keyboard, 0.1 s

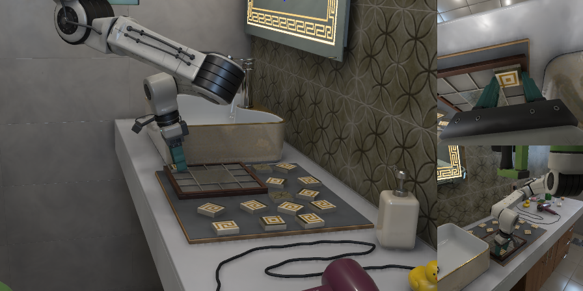R -98 504 1592, 25 97 7, -25 0 97, 49. Base. Camera 1349, 1 27 96, 100 -3 0

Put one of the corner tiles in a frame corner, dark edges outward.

> z21
